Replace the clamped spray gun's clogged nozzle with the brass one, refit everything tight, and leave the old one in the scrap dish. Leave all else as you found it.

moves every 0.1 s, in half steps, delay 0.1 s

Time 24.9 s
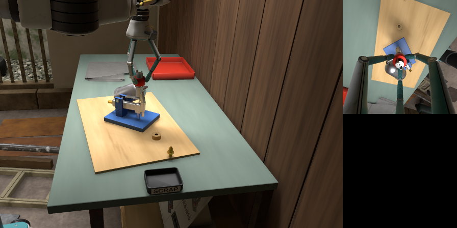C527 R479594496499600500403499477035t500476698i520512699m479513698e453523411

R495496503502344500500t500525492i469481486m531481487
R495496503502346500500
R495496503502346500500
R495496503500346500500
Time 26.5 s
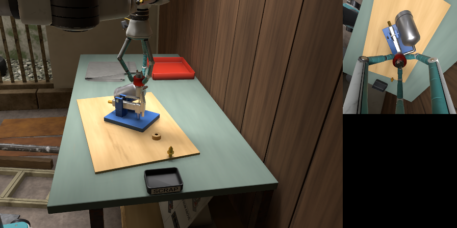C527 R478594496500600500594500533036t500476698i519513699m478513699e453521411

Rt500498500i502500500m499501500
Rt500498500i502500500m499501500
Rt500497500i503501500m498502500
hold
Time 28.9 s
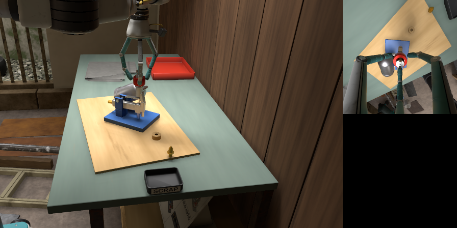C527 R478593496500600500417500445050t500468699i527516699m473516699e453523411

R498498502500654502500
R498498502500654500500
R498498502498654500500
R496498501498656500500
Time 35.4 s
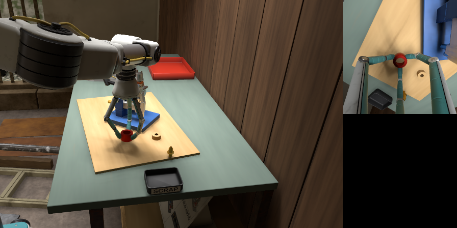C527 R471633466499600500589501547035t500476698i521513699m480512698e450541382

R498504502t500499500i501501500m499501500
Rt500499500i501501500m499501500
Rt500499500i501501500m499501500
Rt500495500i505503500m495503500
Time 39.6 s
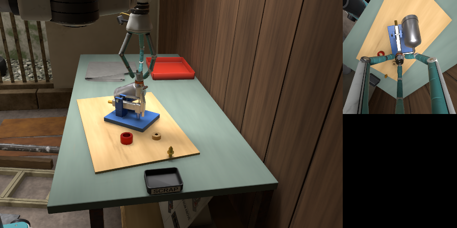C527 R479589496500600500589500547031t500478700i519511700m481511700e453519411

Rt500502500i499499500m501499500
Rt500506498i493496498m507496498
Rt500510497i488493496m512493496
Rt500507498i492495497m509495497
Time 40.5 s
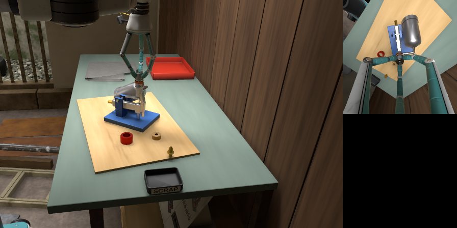C527 R479589497500600500589500547019t500484699i514508699m486508700e453519411

R496470499m509494496
R492448497
R484436489i490495497m510494496
R457452464t500508497i490495496
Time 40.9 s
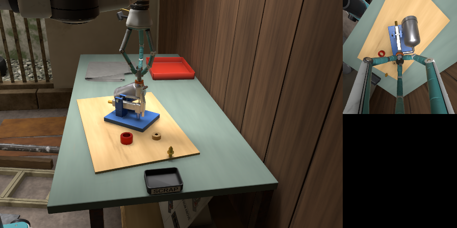C527 R478585496500600500589500546019t500484699i514508699m486508699e453517411

R432484438i489494496m510493496
R417530419m511493496
R413568416t500508498
R423598428i488493495m512492495
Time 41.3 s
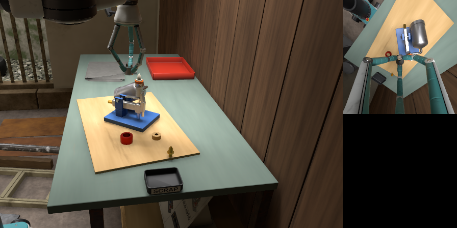C527 R469583487500600500589500547019t500484699i514508699m486508699e454516401

R433618442t500510497i487493495m513492495
R447632454
R457642464
R470648475
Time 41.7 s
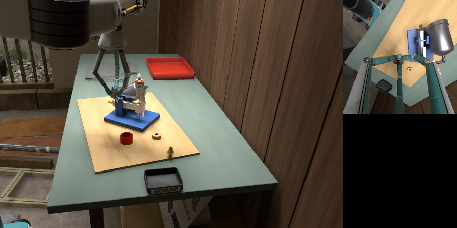C527 R460602477500600500589500547019t500484699i513508699m486508699e454525390

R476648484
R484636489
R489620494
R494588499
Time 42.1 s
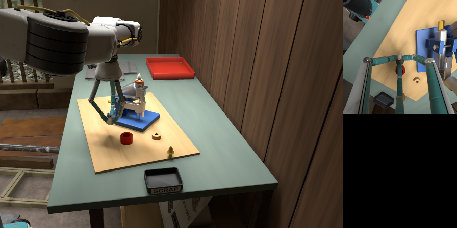C527 R456624475500600500589500546019t500484699i513508699m486508699e452536387

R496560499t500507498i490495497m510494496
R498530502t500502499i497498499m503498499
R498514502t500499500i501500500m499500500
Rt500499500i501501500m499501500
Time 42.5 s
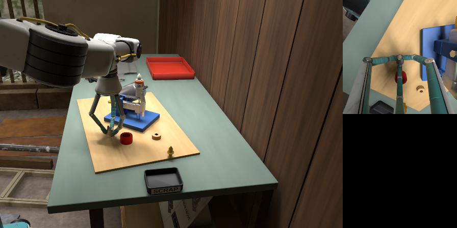C527 R456634474500600500589500547020t500484699i514508699m485508699e450542388

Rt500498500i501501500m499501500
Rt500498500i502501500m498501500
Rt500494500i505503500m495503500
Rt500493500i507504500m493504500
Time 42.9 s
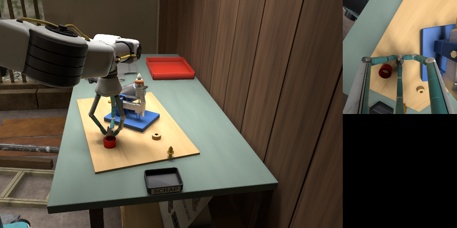C527 R456634474500600500589500547025t500481699i516509699m483509699e450542388

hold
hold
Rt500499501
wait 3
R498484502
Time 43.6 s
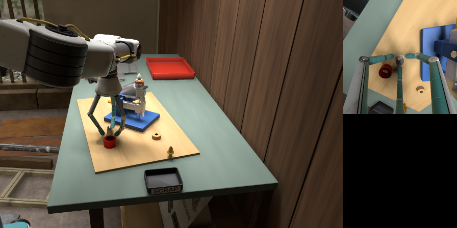C527 R456634474500600500589500547039t500474700i522513699m477513700e450542388

R498468502t500504500i498499500m503499500
R498436502t500506500i496498500m505498500
R498406502
R501380504t500504499i496498499m504498499
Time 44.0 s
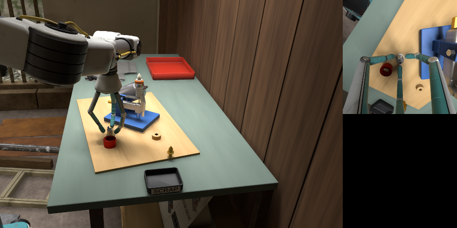C527 R456631474500600500588500547034t500478700i521512699m479512700e451541387

R505362509t500500499i499499500m501499500
R512356514t500499500
R518354523i500500501
R529358533
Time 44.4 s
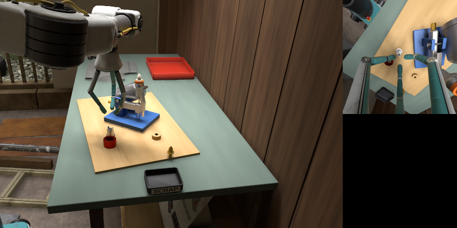C527 R457611475500600500589500546028t500480699i518510699m482510699e453531387

R541364544
R555376558
R567394570
R577426582
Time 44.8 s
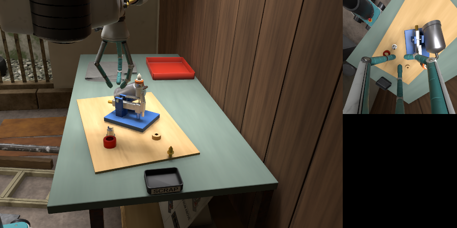C527 R463590481500600500589500547029t500479700i518510700m482510699e454521393

R579458585
R565492568
R545512546
hold
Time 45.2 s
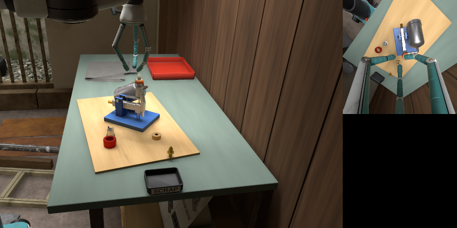C527 R475582493499600500589501547029t500479700i518510700m482510699e453516408

R509510510
hold
hold
hold
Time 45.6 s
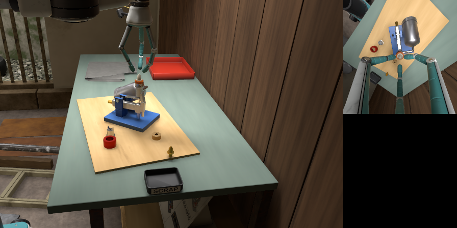C527 R478584496499600500589501547029t500479700i518510700m482510699e453517411

hold
R496510501
R496524501t500503500i498499500m502499500
R496538501t500504499i495497499m505497499
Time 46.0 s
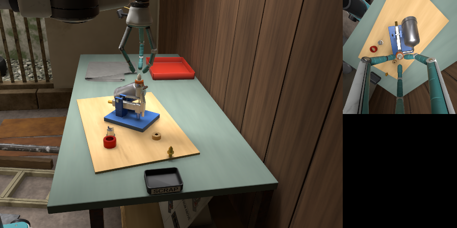C527 R478585496500600500589500547029t500479700i518510700m482510699e453517411

R498540502t500502500i498499500m502499500
R498530502t500503499i496497499m504498499
Rt500500501i501501500m499500500
hold
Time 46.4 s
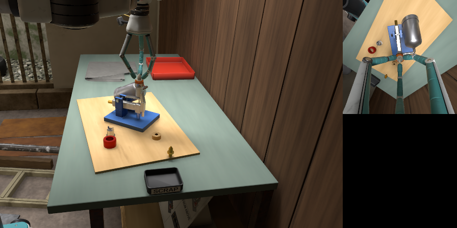C527 R479590496500600500589500547020t500483699i514508699m486508699e453520411

Rt500501501i498499501m501499501
Rt500506500m503498501
Ri496497500
Rt500503499i497498499m502499499
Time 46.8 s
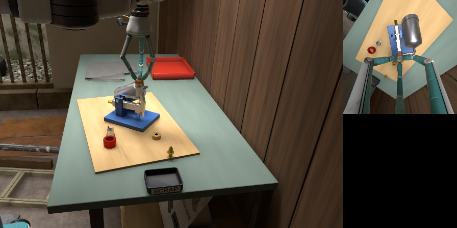C527 R479591496500600500589500547015t500486700i512507700m487507700e453520411

Rt500506498i491495497m508496497
Rt500501500i499499500m502499500
Ri499500500m501500500
Rt500504498i494497498m506497498
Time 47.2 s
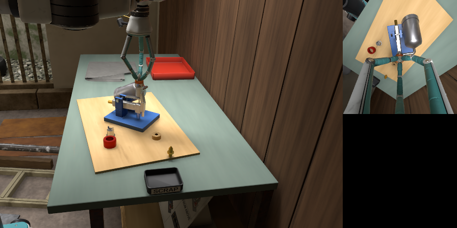C527 R478591496500600500589500547012t500488700i510506700m489506700e453520411

Rt500506498i493496497m507496497
Rt500504498i494497498m505497498
Rt500504498i493496497m506496497
R496496501t500505498i492496497m507495497
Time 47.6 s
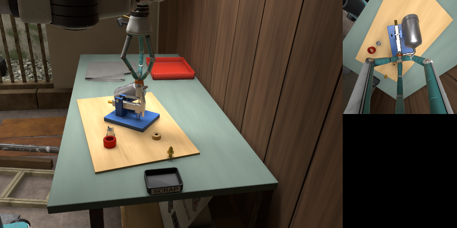C527 R478591496500600500589500547010t500489699i510506699m489506699e453520411

R496486501
R498474502500502500500
R498458500500504500500
R501448492500508500500
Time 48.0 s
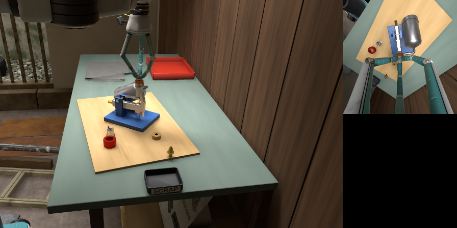C527 R478589496500600500589500546010t500489699i509505699m489506699e453520411

R511446461500510500500
R521452424500512500500
R533468390500512500500
R538480371500512500500
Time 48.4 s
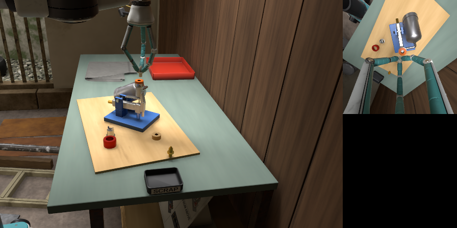C527 R481582490500600500591500541010t500489699i509505699m489506699e453516407

R542494363500512500500
R542504363498512500500
R542514363498514500500
R542520363498514500500e484506394
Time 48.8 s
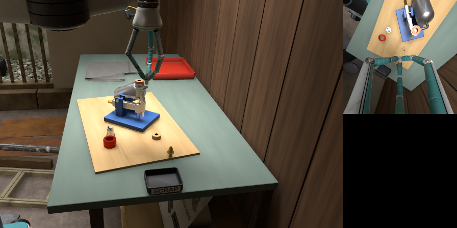C527 R488581469500600500594500535010t500489699i509505699m489506699e454516389

R539528365498514502500
R539536367498512502500
R538546371500512500500
R538554373500512500500
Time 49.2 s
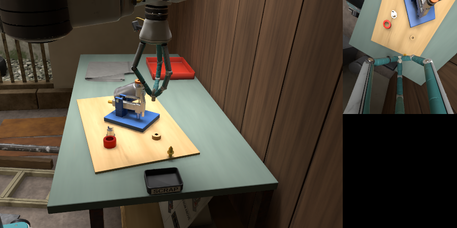C527 R495586448499600500596501529010t500489699i509505699m489506699e451517373

R537566379500514500500
R534578386498514500500
R530594398498514500500
R527604411498512498500
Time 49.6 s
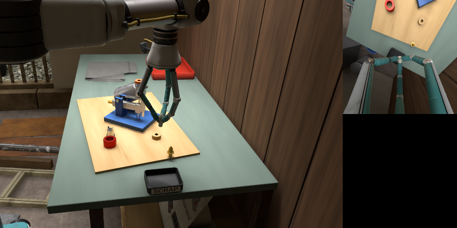C527 R501597429499600500598501522010t500489699i509505699m489506699e447522360

R520614430500512498500
R512614451500510498500
R505596470500508498500
R502570486
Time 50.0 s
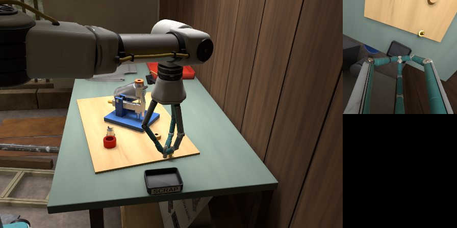C527 R505614418499600500599501515010t500489699i509505699m489506699e444529354

R499540496t500505499i492495497m508496497
R498518500500502500500
hold
hold
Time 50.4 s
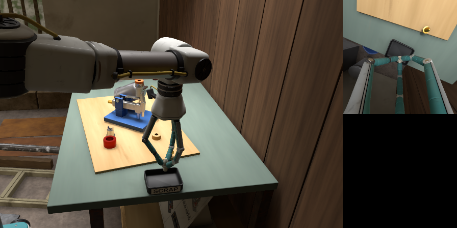C527 R505621416500600500599500514010t500489699i509505699m490506699e443532354

hold
hold
R496512501
R496526501
R496544501
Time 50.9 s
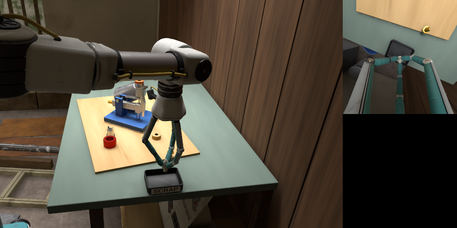C527 R505622417500600500599500513010t500489699i510505699m490506699e443533354

R498554502
R498550502
R498538500t500504499i494497498m505496498
R498522502t500501499i498499499m502499499
